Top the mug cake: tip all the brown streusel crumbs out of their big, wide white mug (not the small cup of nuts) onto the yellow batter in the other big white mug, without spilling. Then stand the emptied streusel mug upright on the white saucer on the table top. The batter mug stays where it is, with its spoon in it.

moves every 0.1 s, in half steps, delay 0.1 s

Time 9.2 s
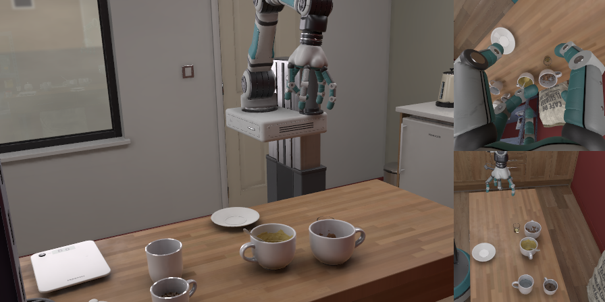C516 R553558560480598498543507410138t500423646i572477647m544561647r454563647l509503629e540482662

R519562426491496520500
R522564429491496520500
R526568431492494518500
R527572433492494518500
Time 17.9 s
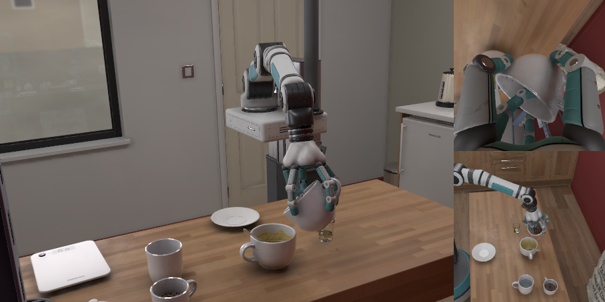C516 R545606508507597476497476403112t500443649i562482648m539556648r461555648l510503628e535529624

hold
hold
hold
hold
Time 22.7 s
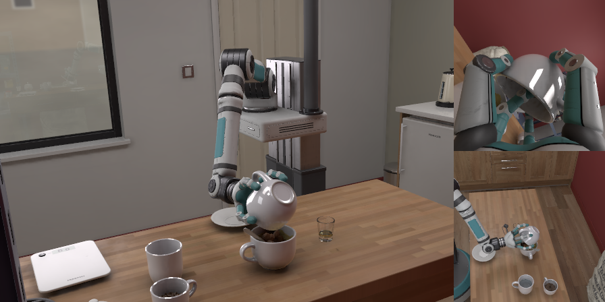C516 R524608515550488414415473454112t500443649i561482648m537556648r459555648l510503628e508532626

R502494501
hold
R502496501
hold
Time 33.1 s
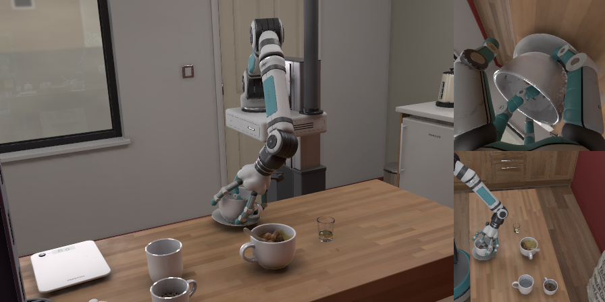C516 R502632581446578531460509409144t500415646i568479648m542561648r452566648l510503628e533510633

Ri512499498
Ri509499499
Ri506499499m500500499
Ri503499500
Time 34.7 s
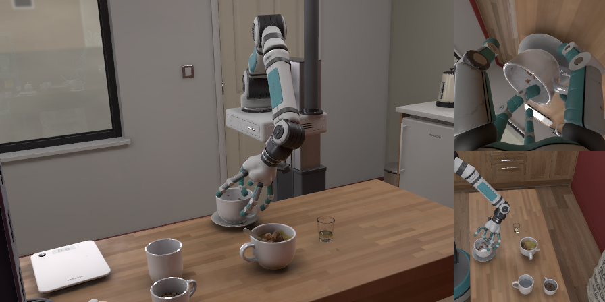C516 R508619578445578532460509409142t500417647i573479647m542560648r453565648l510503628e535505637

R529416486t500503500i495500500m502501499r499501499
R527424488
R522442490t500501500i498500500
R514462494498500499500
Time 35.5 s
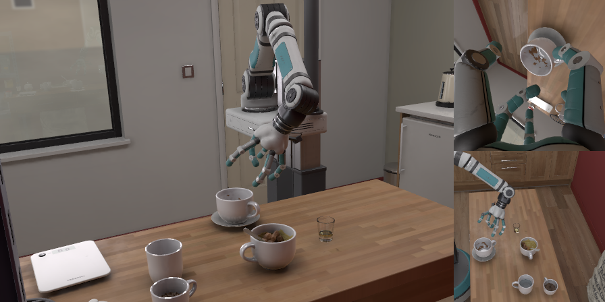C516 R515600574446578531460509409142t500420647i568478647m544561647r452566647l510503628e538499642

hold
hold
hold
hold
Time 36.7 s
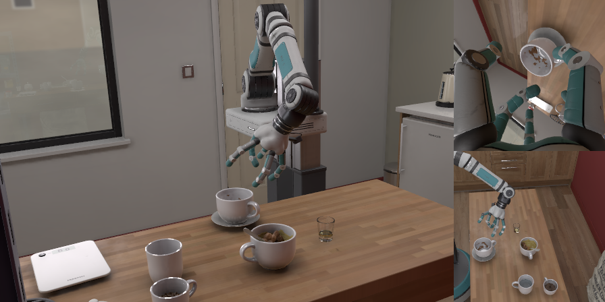C516 R515601574446578531460509409142t500420647i568478647m544561647r452566647l510503628e538499642

hold
hold
hold
hold
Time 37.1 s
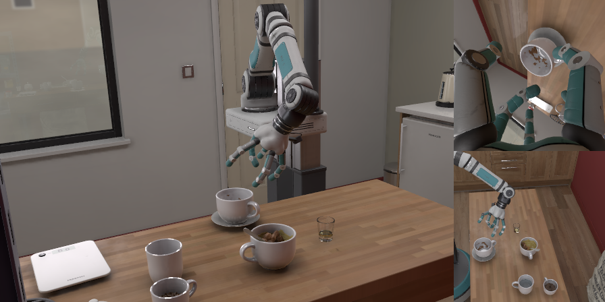C516 R515601574446578531460509409142t500420647i568478647m544561647r452566647l510503628e538499642

hold
hold
hold
hold
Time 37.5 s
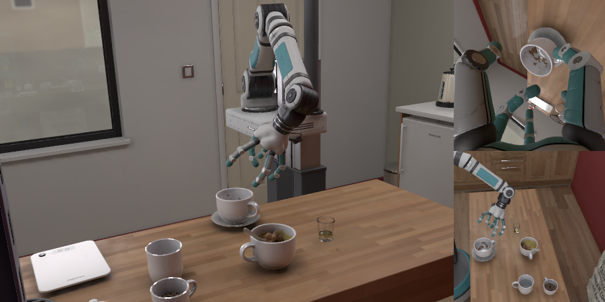C516 R515601574446578531460509409142t500420647i568478647m544561647r452566647l510503628e538499642

hold
hold
hold
hold
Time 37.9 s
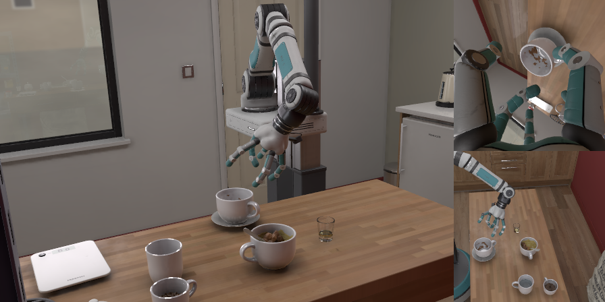C516 R515601574446578531460509409142t500420647i568478647m544561647r452566647l510503628e538499642

hold
hold
hold
hold
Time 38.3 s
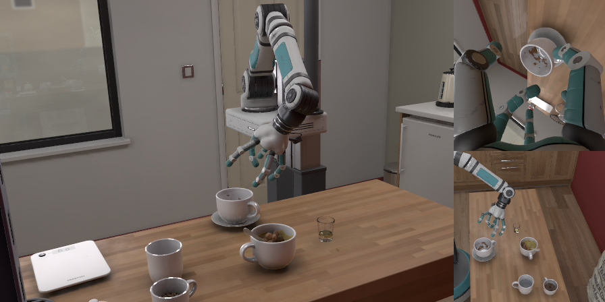C516 R515601574446578531460509409142t500420647i568478647m544561647r452566647l510503628e538499642

hold
hold
hold
hold
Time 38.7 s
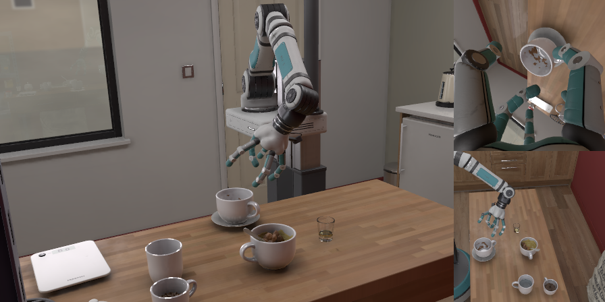C516 R515601574446578531460509409142t500420647i568478647m544561647r452566647l510503628e538499642

hold
hold
hold
hold
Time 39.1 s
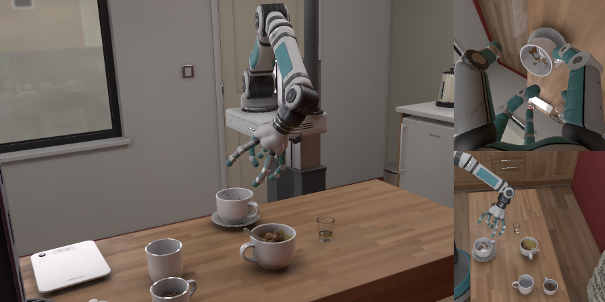C516 R515601574446578531460509409142t500420647i568478647m544561647r452566647l510503628e538499642

hold
hold
hold
hold
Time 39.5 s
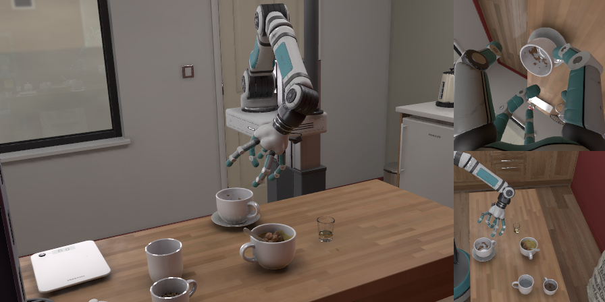C516 R515601574446578531460509409142t500420647i568478647m544561647r452566647l510503628e538499642

hold
hold
hold
hold
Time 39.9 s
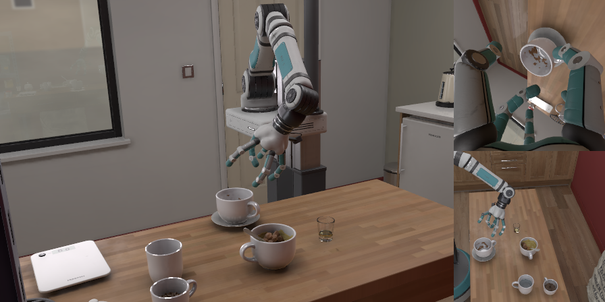C516 R515601574446578531460509409142t500420647i568478647m544561647r452566647l510503628e538499642

hold
hold
hold
hold
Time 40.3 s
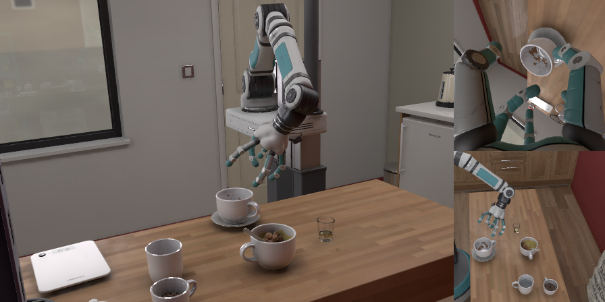C516 R515601574446578531460509409142t500420647i568478647m544561647r452566647l510503628e538499642

hold
hold
hold
hold
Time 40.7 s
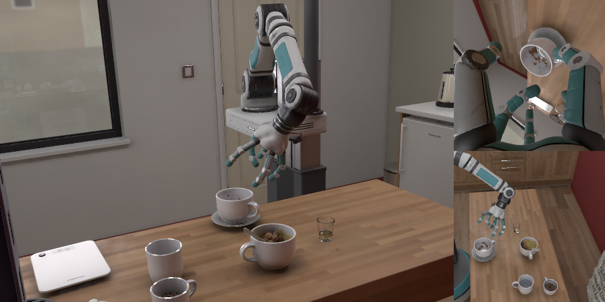C516 R515601574446578531460509409142t500420647i568478647m544561647r452566647l510503628e538499642

hold
hold
hold
hold
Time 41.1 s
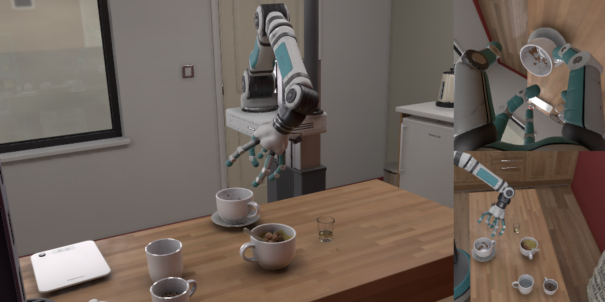C516 R515601574446578531460509409142t500420647i568478647m544561647r452566647l510503628e538499642

hold
hold
hold
hold
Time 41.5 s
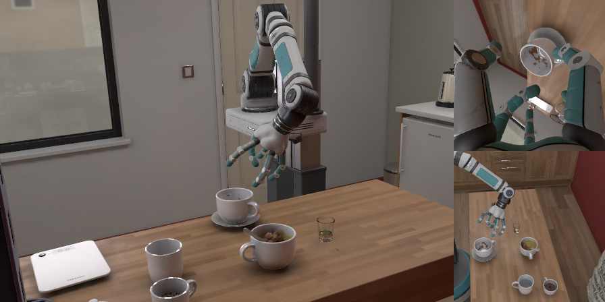C516 R515601574446578531460509409142t500420647i568478647m544561647r452566647l510503628e538499642

hold
hold
hold
hold
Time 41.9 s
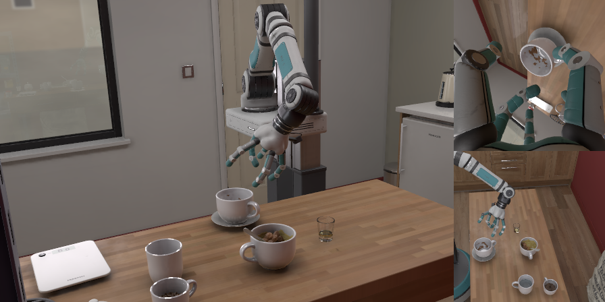C516 R515601574446578531460509409142t500420647i568478647m544561647r452566647l510503628e538499642

hold
hold
hold
hold
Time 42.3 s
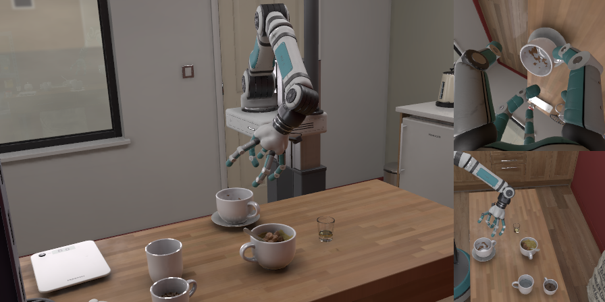C516 R515601574446578531460509409142t500420647i568478647m544561647r452566647l510503628e538499642

hold
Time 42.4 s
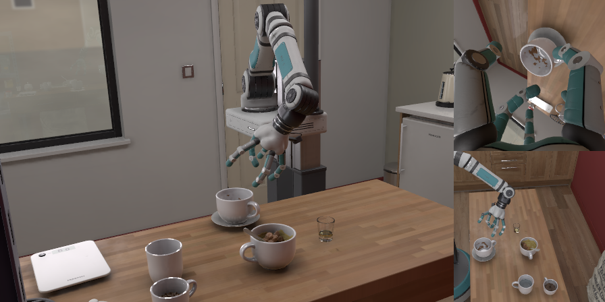C516 R515601574446578531460509409142t500420647i568478647m544561647r452566647l510503628e538499642

hold
hold
hold
hold
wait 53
done
